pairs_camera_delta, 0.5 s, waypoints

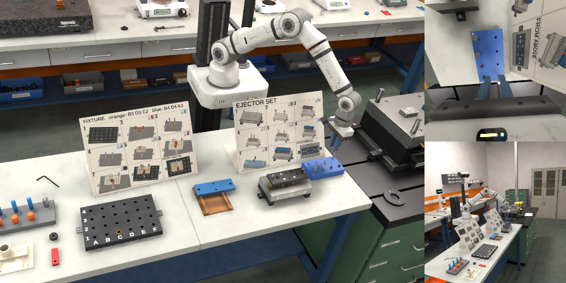R 509 20 1685, -8 77 63, -33 -62 71, 20. Base. Camera 1150, 8 -77 -63

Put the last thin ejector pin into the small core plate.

position x=+20 y=+13 z=+37 rotation rx=+0.1 ry=+0.2 rz=-0.2 | base forward=+0 left=+0 turn_left=+0.0
